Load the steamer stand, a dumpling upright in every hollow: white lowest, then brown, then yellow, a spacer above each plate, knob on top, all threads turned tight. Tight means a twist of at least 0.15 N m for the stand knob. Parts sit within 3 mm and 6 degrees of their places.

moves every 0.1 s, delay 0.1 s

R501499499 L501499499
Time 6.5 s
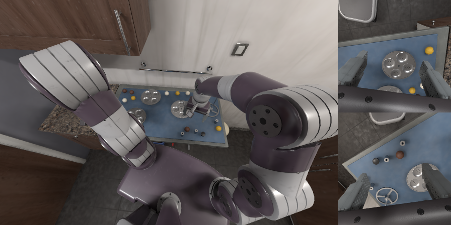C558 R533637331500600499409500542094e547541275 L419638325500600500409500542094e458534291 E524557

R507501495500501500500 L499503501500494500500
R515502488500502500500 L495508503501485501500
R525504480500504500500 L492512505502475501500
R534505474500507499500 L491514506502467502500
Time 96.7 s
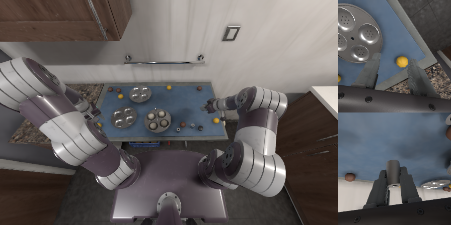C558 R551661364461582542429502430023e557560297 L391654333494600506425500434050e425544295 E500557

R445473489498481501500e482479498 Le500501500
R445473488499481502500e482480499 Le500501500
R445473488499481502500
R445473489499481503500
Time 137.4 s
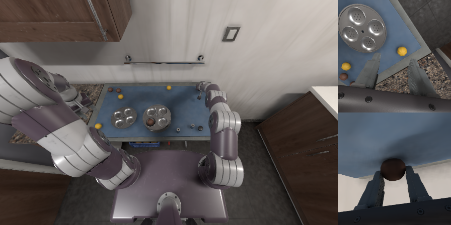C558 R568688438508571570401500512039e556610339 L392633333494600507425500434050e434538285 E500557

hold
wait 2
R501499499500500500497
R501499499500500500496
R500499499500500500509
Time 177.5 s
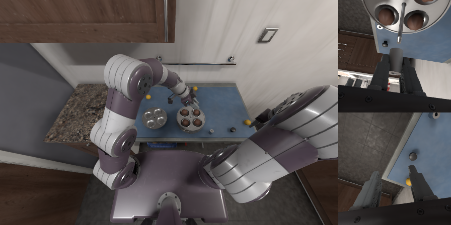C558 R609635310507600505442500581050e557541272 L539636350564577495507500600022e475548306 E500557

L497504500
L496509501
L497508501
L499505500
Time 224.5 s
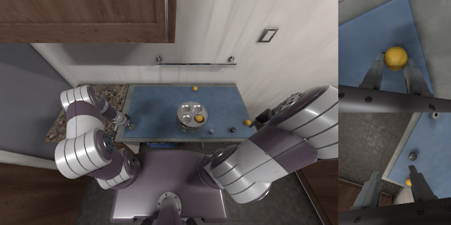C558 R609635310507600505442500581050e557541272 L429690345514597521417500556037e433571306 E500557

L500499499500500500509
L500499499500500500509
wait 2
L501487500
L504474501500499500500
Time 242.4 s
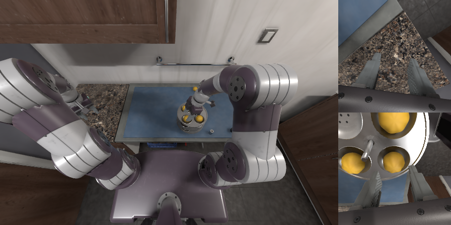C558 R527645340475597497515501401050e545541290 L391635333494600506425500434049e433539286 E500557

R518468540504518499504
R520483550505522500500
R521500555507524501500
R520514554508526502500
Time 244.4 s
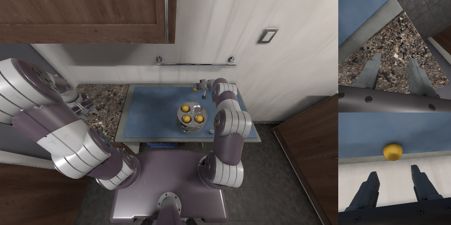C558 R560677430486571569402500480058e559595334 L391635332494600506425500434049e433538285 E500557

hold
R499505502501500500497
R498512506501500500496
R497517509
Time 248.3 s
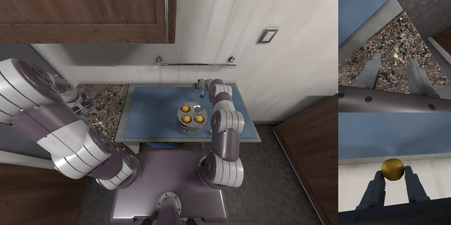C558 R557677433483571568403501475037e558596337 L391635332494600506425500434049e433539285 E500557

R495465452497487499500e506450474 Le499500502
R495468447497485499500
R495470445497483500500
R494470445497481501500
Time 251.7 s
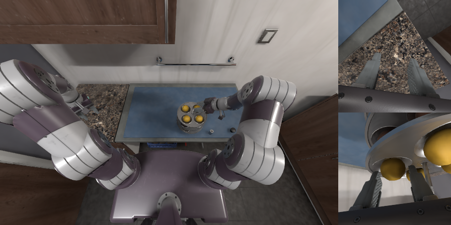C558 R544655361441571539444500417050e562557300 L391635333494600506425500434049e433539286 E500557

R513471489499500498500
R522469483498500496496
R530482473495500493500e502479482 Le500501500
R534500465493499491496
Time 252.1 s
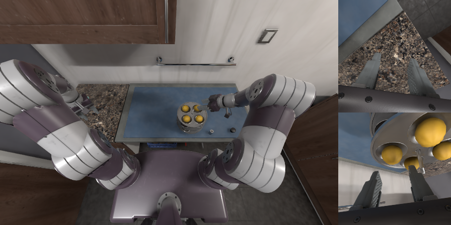C558 R551643355445574538444501417046e562549291 L391635333494600506425500434049e433539286 E500557

R535519464492499490500
R533533466492500488500
R530541467491500488500
R528543469491500488500
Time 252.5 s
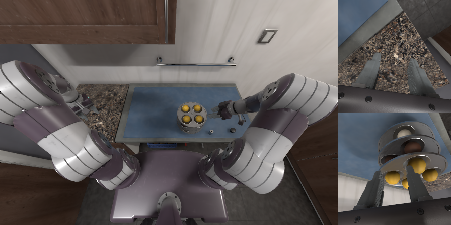C558 R565653340457585529444500417042e566550290 L391635333494600506425500434049e433539286 E500557

R523542475493500489500
R519539480495500491500
R514532485496500494500
R509523489497500496500
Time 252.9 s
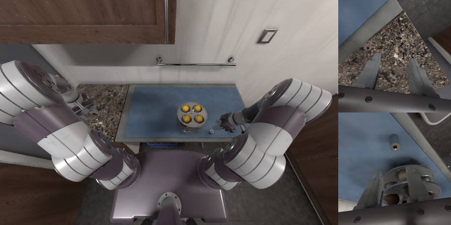C558 R575671331469593521444500417042e572557294 L391635333494600506425500434049e433539286 E500557

R504513494
hold
hold
R500499499
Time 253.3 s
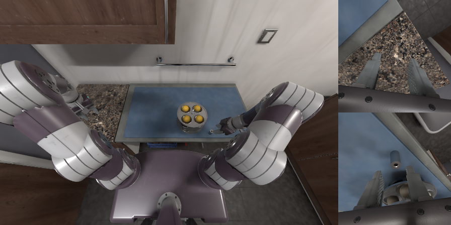C558 R576676329471594519444500417042e573559295 L391635333494600506425500434049e433539286 E500557

hold
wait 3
R499499500
hold
hold
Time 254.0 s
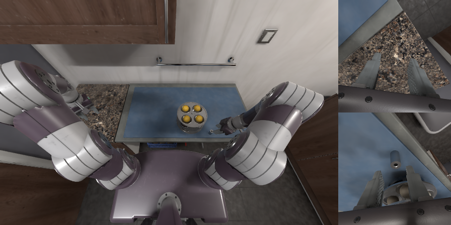C558 R576676329471594519444500417042e573559295 L391635333494600506425500434049e433539286 E500557

hold
R499506500
R497514500
R495520501500500499500
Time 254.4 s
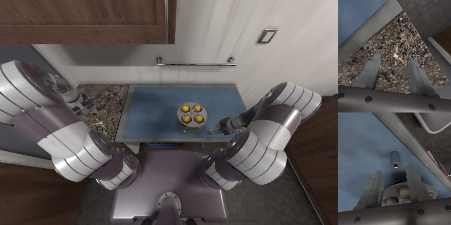C558 R576679329471594519444500417042e574561296 L391635333494600506425500434049e433539286 E500557

R493523502
R493522502
R495519502
R497514501
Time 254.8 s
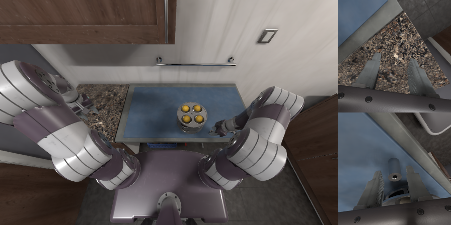C558 R573689330472594519444500417042e575569300 L391635333494600506425500434049e433539286 E500557

R498509500
R499504500
R499501500
hold
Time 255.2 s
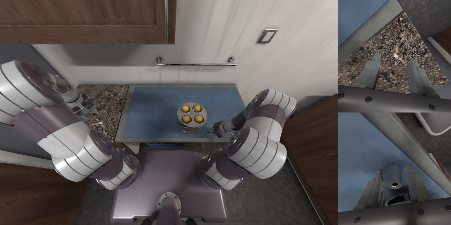C558 R572692331472594519444500417042e575572301 L391635333494600506425500434049e433539286 E500557

hold
R500499499500500500460
R500499499500500500460
R500499499500500500460
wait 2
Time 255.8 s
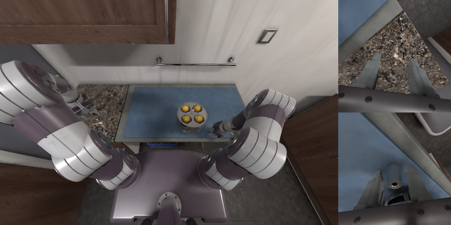C558 R572691331472594519444500417023e575571301 L391635333494600506425500434049e433539286 E500557

R500500499500500500477
hold
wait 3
R500488500
R500476500500499500500
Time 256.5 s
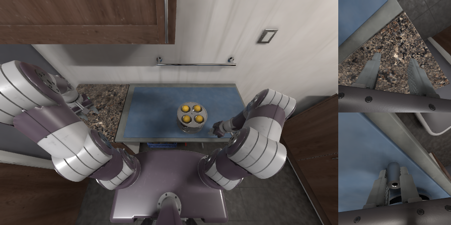C558 R572690331472594519444500417023e574570300 L391635333494600506425500434049e433539286 E500557

R498464499500497500500
R497455500500495500500
R494448501499492500500
R492444502499490500500
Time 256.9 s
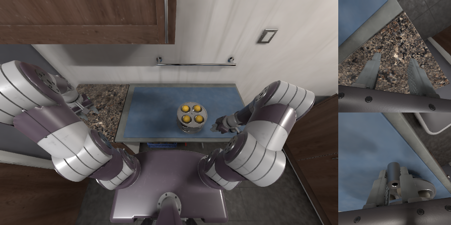C558 R571671331472594517450501413023e568555294 L391635333494600506425500434049e433539286 E500557

R492442502499490501500
R491443502499489501500e482470480 Le500501500
R490443503499488501500e483471483 Le500502500
R487445505499488501500e484476484 Le500502499
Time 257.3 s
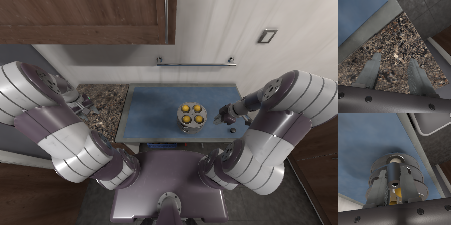C558 R567646333470595512465500406023e559542285 L391636333494600506425500434049e433540286 E500557

R477453511500488501500
R465466517500488501500
R456485521500489502500
R452503524500490502500
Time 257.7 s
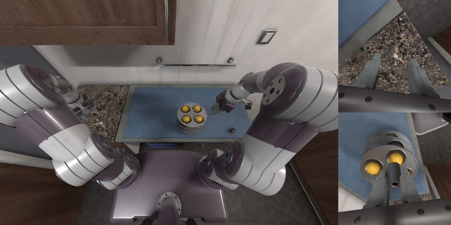C558 R553632340468595505482500402023e553538283 L391636333494600506425500434049e433541286 E500557

R455512524501492502500
R460513520501494502500
R469511515501495502500
R477508510
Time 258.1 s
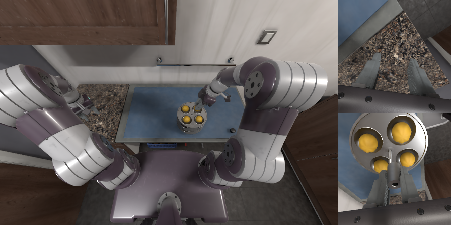C558 R536638348466594502492500400023e550541292 L391636332494600506425500434049e433541285 E500557

R488504505501499501500
hold
R500499499
hold
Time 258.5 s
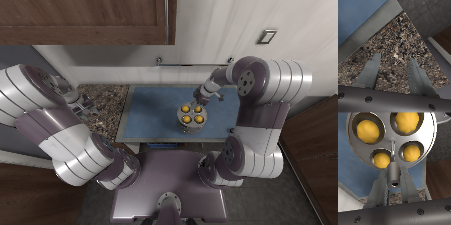C558 R532639350466594503493500400023e549542294 L391636333494600506425500434049e433541286 E500557

R501500499
R504502498
R507504497
R507505497
R505506497
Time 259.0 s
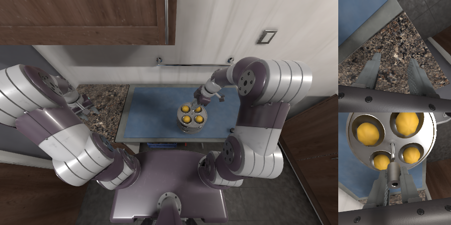C558 R534640350465594503493500400023e550543294 L391636333494600506425500434049e433541285 E500557

R503506498
R502505499
R501504499
R500504499
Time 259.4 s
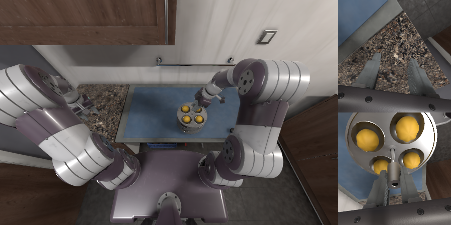C558 R535643349466594503493500400023e550543296 L391636333494600506425500434049e433541285 E500557

R500504499
R500503499
R500502499
hold
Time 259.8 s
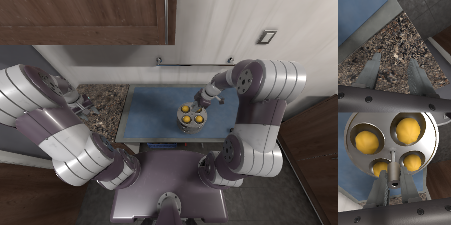C558 R535645349466594503493500400023e550544297 L391636333494600506425500434049e433541285 E500557

hold
hold
R501506499
R501514499
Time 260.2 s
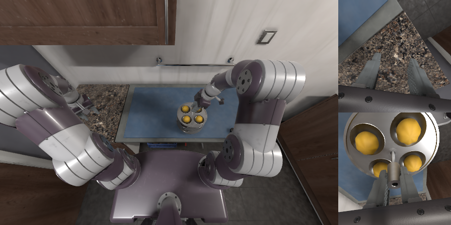C558 R535646349466594503493500400023e550545298 L391636333494600506425500434049e433541286 E500557

R500519499
R500520499
R500516499
R500511499
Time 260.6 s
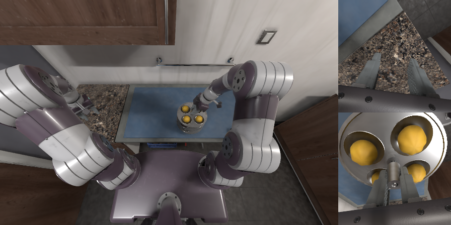C558 R535655349466594502493500400023e550548302 L391636333494600506425500434049e433541285 E500557

R500505499
R500501499500500500510
R500500499500500500509
hold
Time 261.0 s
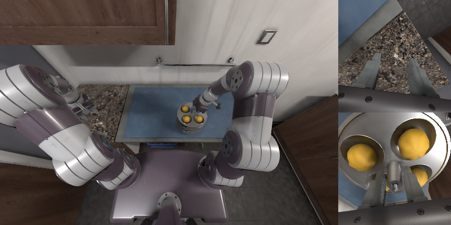C558 R535656349466594502493500400032e551549303 L391636333494600506425500434049e433541286 E500557

hold
hold
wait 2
R506489498
R513478497500501499505
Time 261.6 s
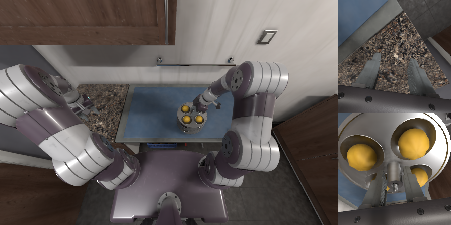C558 R536655349466594502493500400032e551548302 L391636332494600506425500434049e433541285 E500557

R527478495498504498500
R541485492497508497508
R552501490496512495500
R557516489494515493509
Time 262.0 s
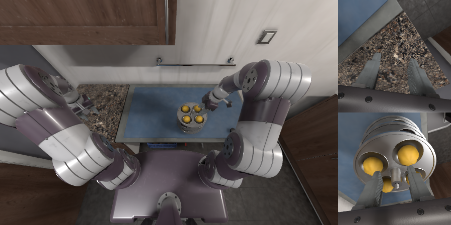C558 R552649347470595503482497402045e556545298 L391636333494600506425500434049e433541286 E500557

R558524489494518492500
R558526489495519491500
R558526488495520490500
R558525487496520489500
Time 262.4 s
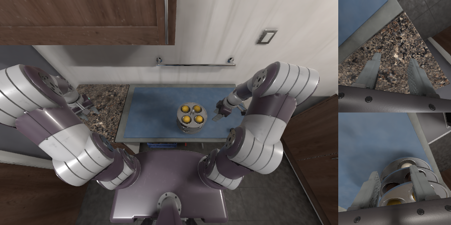C558 R577660342482598501454493411054e566550301 L391636333494600506425500434049e433541285 E500557

R558526487497520490500
R557526488497519491503
R553524489498516492500
R547521490499512493500
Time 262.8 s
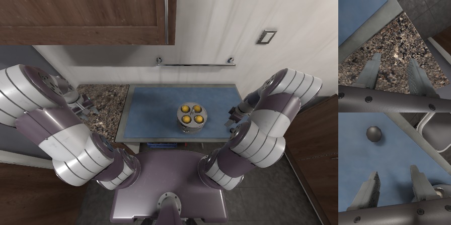C558 R604672337495600500430497429057e578558304 L391636333494600506425500434049e433541285 E500557

R538516492500509494500
R527511494500506496500
R514506496
R504502498
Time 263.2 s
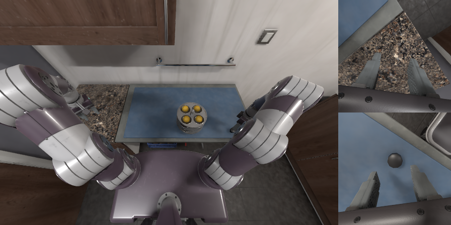C558 R613677335499600500425499434057e585563305 L391636333494600506425500434049e433541286 E500557

hold
R500499499500500499500
hold
hold
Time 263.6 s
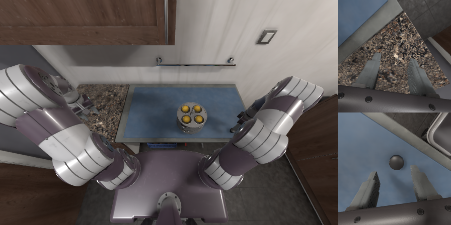C558 R614677335500600500425500434057e585563305 L391636333494600506425500434049e433541285 E500557

R499506499
R498514499
R497520498
R497523498
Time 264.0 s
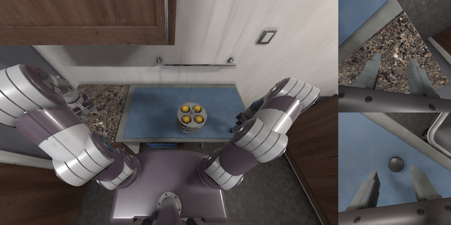C558 R613682335500600500425500434057e587567307 L391636333494600506425500434049e433541286 E500557

R498523498
R499520499
R500514499
R499509499
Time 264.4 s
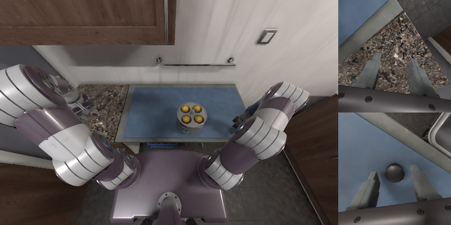C558 R613692334500600500425500434057e589573309 L391636333494600506425500434049e433541285 E500557

R500504499
R500502499
hold
hold
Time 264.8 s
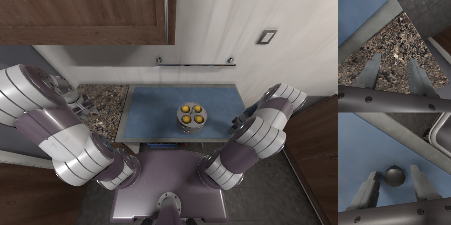C558 R613693334500600500425500434057e590574310 L391636333494600506425500434049e433541285 E500557

R500498499500500500460
R499499499500500500460
R499499499500500500460
R499499499500500500490
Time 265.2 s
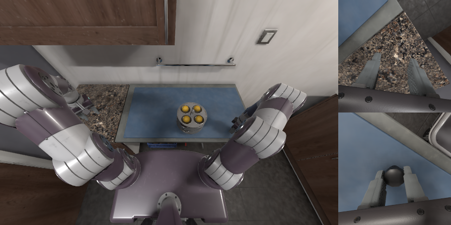C558 R613693334500600500425500434034e590574310 L391636333494600506425500434049e433541286 E500557

R500499499500500500490
R500499499500500500490
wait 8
R498488499
R496476498500499500500
R489467498500495500500
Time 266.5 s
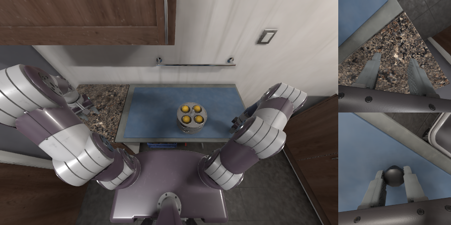C558 R612690334500600500425500434034e588570308 L391636332494600506425500434049e433541285 E500557

R479462499500491500500
R467462499500488500500
R458464498500486501500
R453466498499483501500
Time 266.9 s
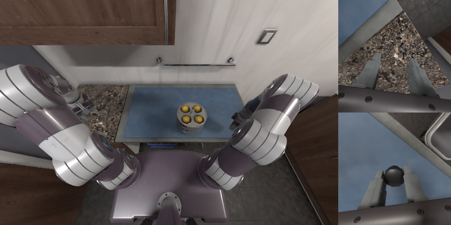C558 R601674334501600501435501424034e575556303 L391636333494600506425500434049e433541286 E500557

R452468499499481501500
R451469499500480501500
R451470498500479501500
R451470498499479501500
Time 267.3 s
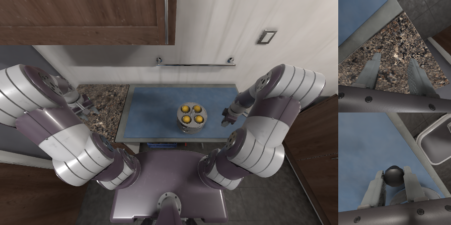C558 R581660334501600501460501409034e560546295 L391636333494600506425500434049e433541285 E500557

R451469498499479502500
R451470500500480502500
R451471502500480502500
R451475509499481501500
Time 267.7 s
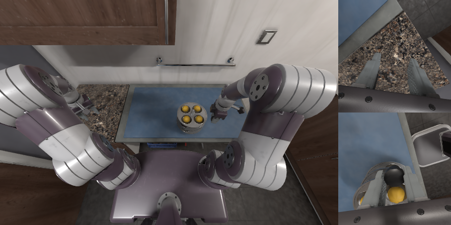C558 R559647334501600501490501401034e549539285 L391636333494600506425500434049e433541286 E500557

R451480516499483501500
R457487523500486502500
R464493526500489502500
R473497524500492501500
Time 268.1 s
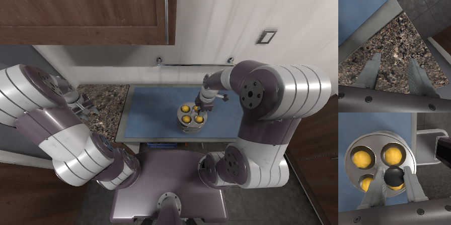C558 R540639342501600500513500401034e544540289 L391636333494600506425500434049e434541286 E500557

R482499518501495501500
R491500510
hold
hold
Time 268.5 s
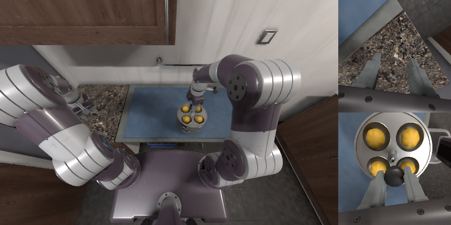C558 R533639348500600500519500402034e542541292 L391636332494600506425500434049e434541285 E500557

hold
hold
hold
hold
R501500500
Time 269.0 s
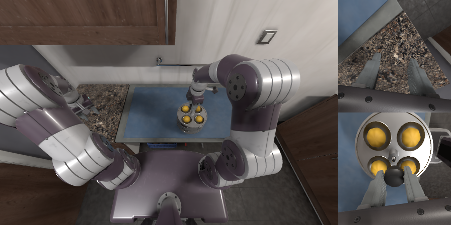C558 R533639349500600500519500402034e542541293 L391636333494600506425500434049e433541285 E500557

hold
R501499499
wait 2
R505501499
R509504499
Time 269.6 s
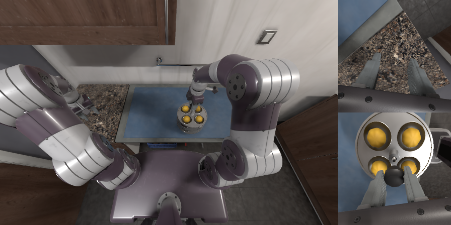C558 R533639349500600500519500402034e542541293 L391636333494600506425500434049e433541286 E500557

R509505499
R508506499
R504506499
R501505499
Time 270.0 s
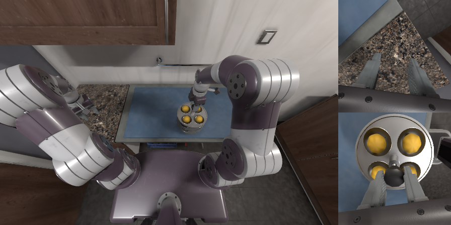C558 R536642349500600500519500402034e543542294 L391636333494600506425500434049e433541286 E500557

R501504499
R501503499
R501503499
R500504499
